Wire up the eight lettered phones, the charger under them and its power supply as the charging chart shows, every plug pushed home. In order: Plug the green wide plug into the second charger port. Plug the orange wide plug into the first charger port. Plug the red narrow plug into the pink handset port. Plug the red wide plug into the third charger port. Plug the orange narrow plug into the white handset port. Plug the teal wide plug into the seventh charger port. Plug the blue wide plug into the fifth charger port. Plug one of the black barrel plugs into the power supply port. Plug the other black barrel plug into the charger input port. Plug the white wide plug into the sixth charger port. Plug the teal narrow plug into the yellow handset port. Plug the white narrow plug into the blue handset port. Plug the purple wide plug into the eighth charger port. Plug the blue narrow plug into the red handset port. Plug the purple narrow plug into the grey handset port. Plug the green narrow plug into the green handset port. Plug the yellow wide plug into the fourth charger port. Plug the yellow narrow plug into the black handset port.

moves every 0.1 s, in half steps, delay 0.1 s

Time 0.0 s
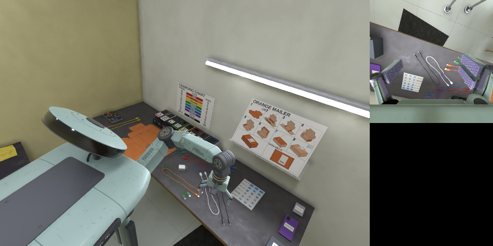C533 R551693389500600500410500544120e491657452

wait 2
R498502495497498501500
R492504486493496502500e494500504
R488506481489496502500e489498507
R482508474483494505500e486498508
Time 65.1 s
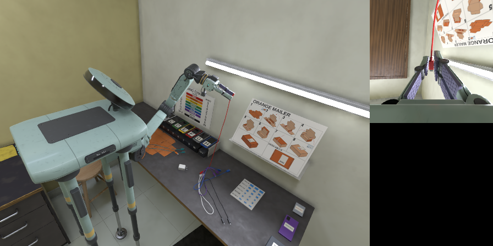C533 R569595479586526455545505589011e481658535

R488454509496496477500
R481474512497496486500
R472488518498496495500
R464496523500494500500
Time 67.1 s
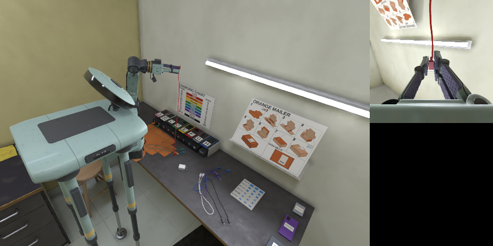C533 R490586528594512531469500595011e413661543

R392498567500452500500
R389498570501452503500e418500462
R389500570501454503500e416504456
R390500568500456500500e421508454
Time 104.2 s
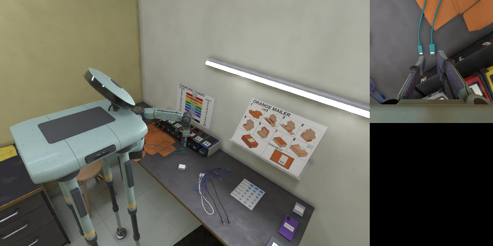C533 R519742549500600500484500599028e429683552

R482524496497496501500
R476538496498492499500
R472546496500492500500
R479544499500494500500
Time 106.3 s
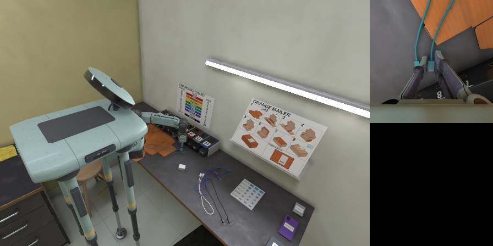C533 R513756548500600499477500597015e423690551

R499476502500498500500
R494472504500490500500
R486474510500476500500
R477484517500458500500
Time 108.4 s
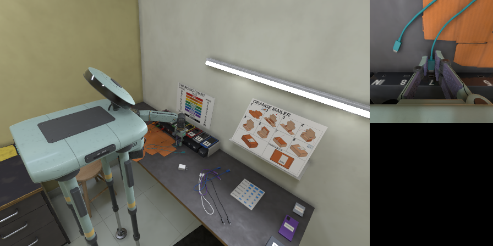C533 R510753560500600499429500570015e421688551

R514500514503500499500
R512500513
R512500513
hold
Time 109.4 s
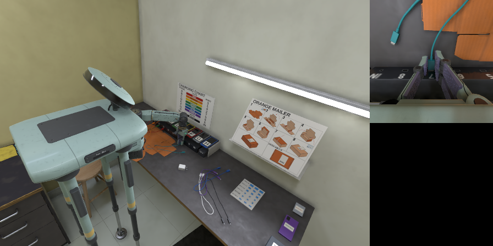C533 R513752564499600499429500570015e424688552

R511500510
Re504492499
hold
R506500507
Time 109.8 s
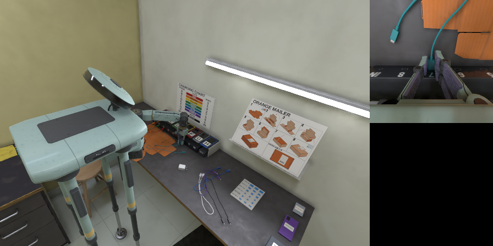C533 R513753564499600499428500570015e425687551

R504500501
R500500500
R499498497
hold
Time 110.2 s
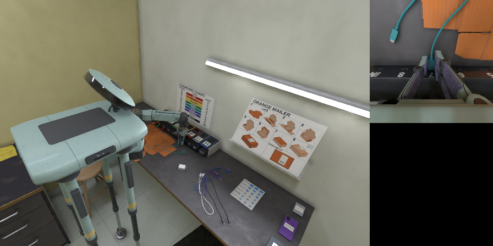C533 R513753564500600500428500570015e423687551

R499498497
hold
hold
R499500497498500499512
hold
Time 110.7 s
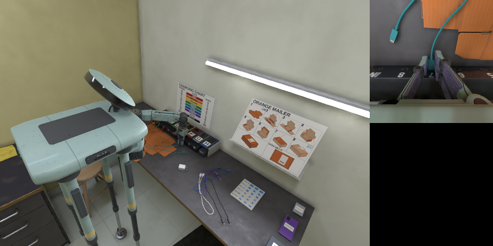C533 R513753563500600500428500570017e423688551

R500500500500500500500
R500500500
R497496497
R492492493
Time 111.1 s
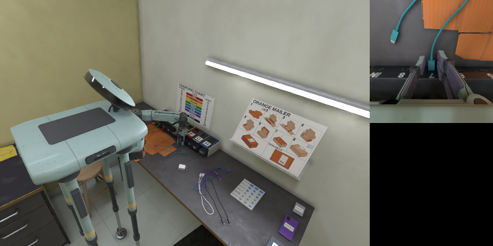C533 R513752563500600500428500570027e423687551

R490478492
R494456493
R500452494500498500491
R504466489
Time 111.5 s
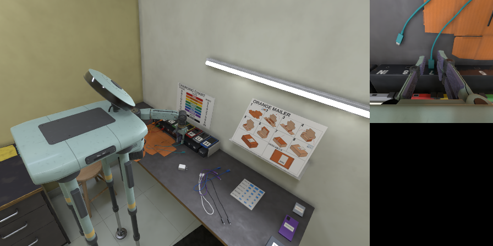C533 R511745561501600500428500569027e421684551

R507482469499494502500e504484499
R515494442499490502500e513482500
R521498418500484500500
R524500398500480500500
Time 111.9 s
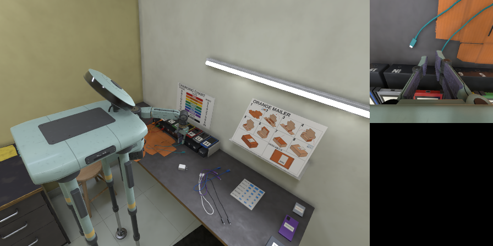C533 R514742550500600500423500563018e424681551

R526500388500480500500e539490504
R529500381498478499500e545486504
R529500381498478499500e559486502
R527500384498478499500e566488501
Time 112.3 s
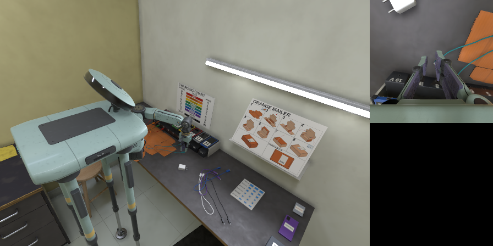C533 R520742524500600501413500550018e434678551

R530502383498478499500e575488498
R530500383498478499500e586488493
R529500381498476499500e592486487
R527500384498476499500e594484481
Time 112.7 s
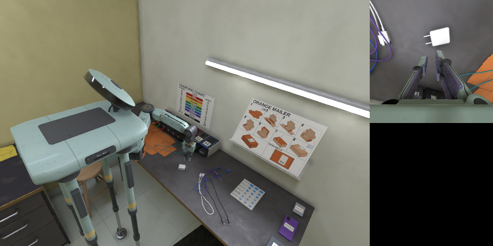C533 R527742498500600501406500534018e452675550

R527500384498478499500e599486474
R528500382498478499500e604488466
R528500389498478499500e603490457
R526498399498480499500e590490456
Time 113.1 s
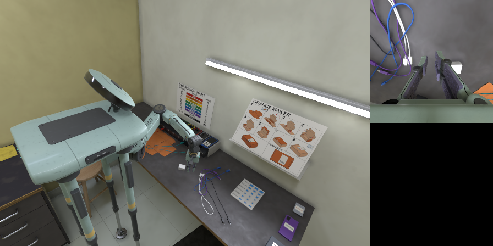C533 R533742474500600501402500518018e475672542

R519500418498484499500e573492458
R513500441500490500500
R510500461498494499500
R506500477498496499500
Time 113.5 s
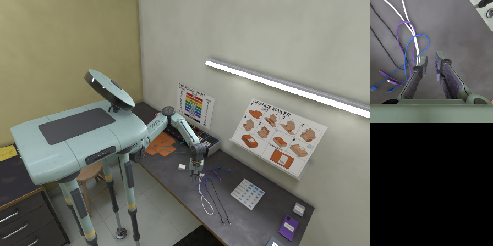C533 R536742459500600500400500510018e488670535

R505500487
R503500492500498500500
R501500496
hold
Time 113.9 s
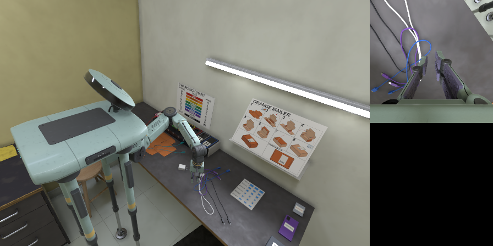C533 R536742457500600500400500508018e490670534

hold
R500512494500498500500
R503526486500496500500
R502538482498494499500
R502544482498494499500
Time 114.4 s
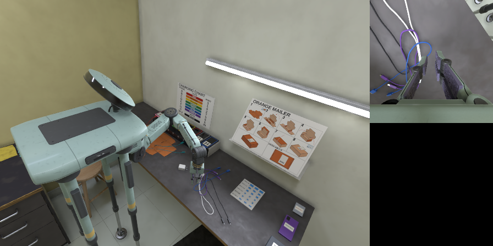C533 R537746455500600500400500506018e492673532

R502542488500496500500e519514488
R502534494500496500500
R501526498
R498520499
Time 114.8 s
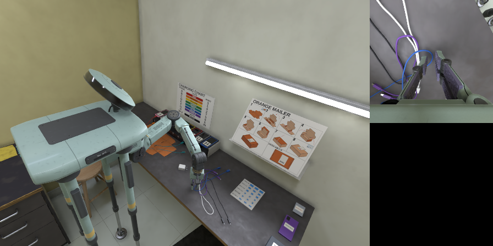C533 R537755453500600500400500502018e495676531

R500510500
hold
R500500500500500500482
R500500500
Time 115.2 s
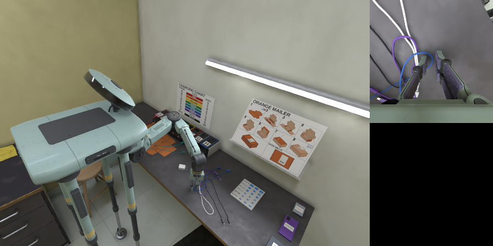C533 R537757453500600500400500502018e495677531

hold
hold
hold
hold
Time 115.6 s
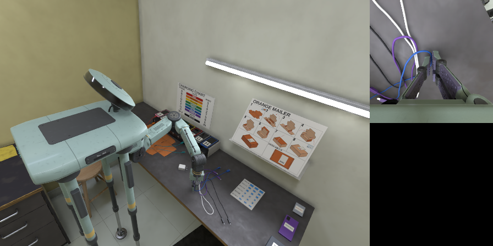C533 R537757453500600500400500502003e495677531

hold
hold
hold
hold
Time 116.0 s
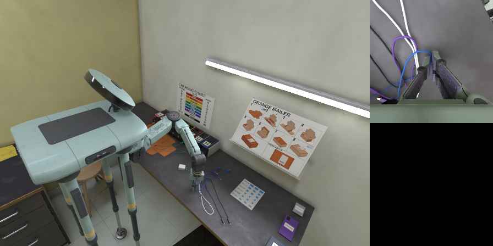C533 R537757453500600500400500502003e495677531

hold
hold
hold
hold
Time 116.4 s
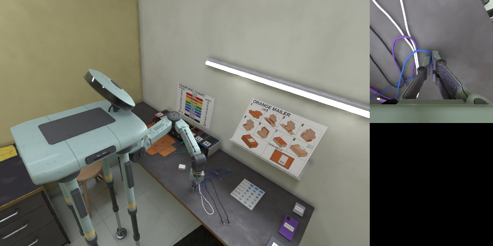C533 R537757453500600500400500502003e495677531

hold
R500486500
R504470499
R522446499
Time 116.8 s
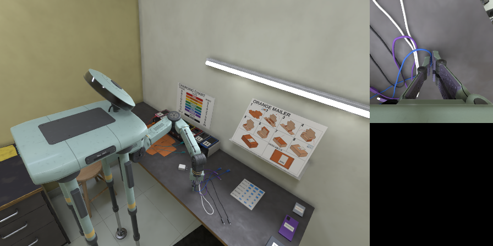C533 R537755453500600500400500502003e495676531

R542428501e505466485
R570422500e519466473
R590426499e530476464
R596424499e537478456
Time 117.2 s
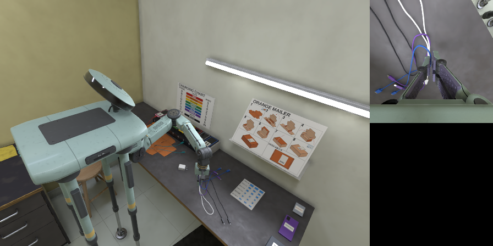C533 R549739453500600500400500502002e499669526

R592416500e534474455
R568400499e521464461
R539388499e505452470
R517378500496500492500
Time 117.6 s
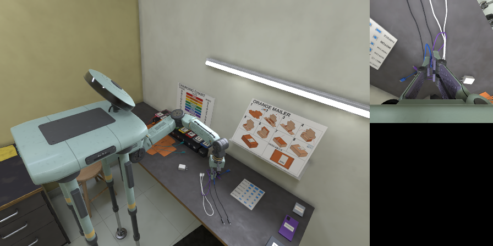C533 R566719453500600499400500502002e503662517

R506376500491500488500
R502376501484500479500e476488519
R503374499476498472500
R503378499472494466500
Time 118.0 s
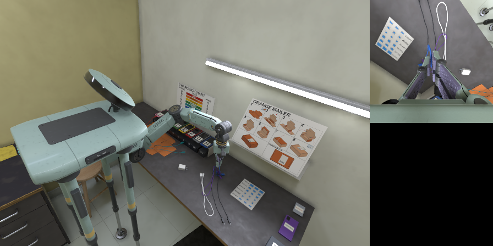C533 R567692452512599491401512502002e498657520

R503378499469492461500
R500396500473492464500e470516536
R496416505477492470500e480526531
R489442513484494479500
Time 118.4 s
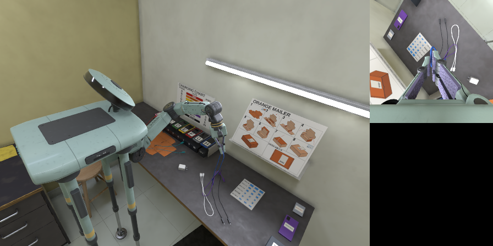C533 R567667452538588472407537491002e490658528

R479468522492498486500
R469486531499500491500
R460496539504500495500
R451500548508502496500
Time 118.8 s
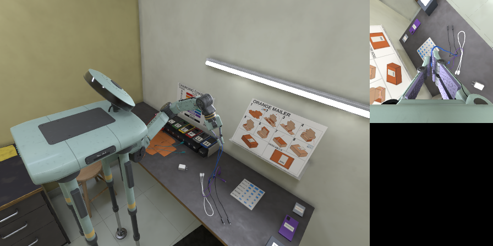C533 R562660458547583469412546488002e483661534

R441502557510504495500
R431500566513504494500e425512541
R424500572515504495500e409504539
R417500580517506494500e407516538
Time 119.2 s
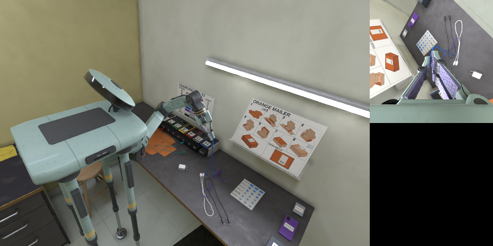C533 R548661471550583475414551494002e467664543

R413500585519508494500e410530535
R413502587521508495500e411530527
R409502590525508494500e386518520
R411500587527510495500e375506510
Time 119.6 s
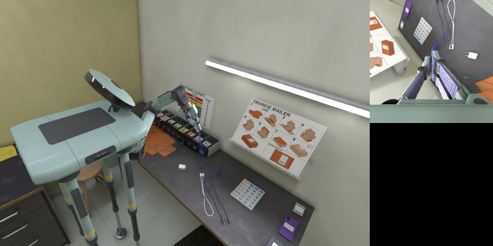C533 R530661490555582484417556506002e445670549

R408500588529510498500e361498496
R415500582528510500500e368496483
R421500577527510501500e380500478
R427500571526508503500e393498472
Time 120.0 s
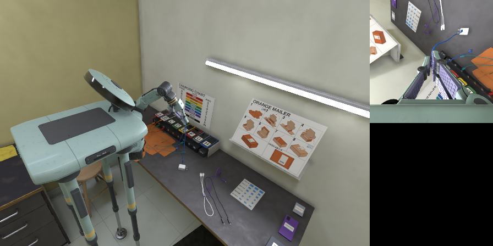C533 R510661508556583497420555524002e417670547

R437500562525506503500e402492464
R447500553520506503500e421496467
R456500544516504504500e445502476
R466500534514502503500e455498477
